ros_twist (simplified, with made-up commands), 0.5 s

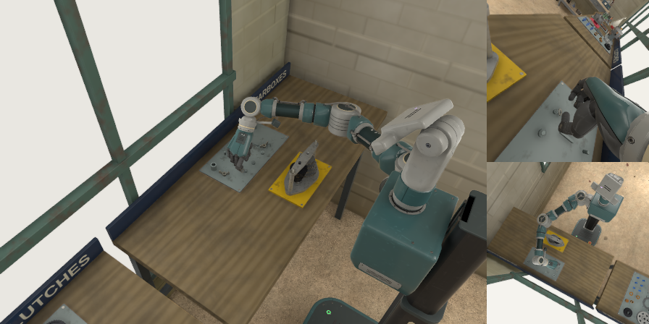R 605 -149 48, 0 0 -100, -17 98 0, 16, tips 17 25 107, 17 68 108, 6 43 74, -10 40 66, -21 39 60. Base. Camera 64 644 1091, 39 -56 -73, -82 -57 0

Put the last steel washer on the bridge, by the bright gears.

twist: {linear: {x: 0.008, y: 0.000, z: -0.026}, angular: {x: 0.00, y: 0.00, z: 0.12}}
gripper: {position: 0.015}
thumb: {thumb_x: 0.000, thumb_y: 0.000, thumb_z: 0.000}
index: {index_x: 0.000, index_y: 0.000, index_z: 0.000}
middle: {middle_x: 0.000, middle_y: 0.000, middle_z: 0.000}
ring: {ring_x: 0.000, ring_y: 0.000, ring_z: 0.000}
little: {little_x: 0.000, little_y: 0.000, little_z: 0.000}
cmd_vel: {linear: {x: 0.000, y: 0.000}, angular: {z: 0.000}}
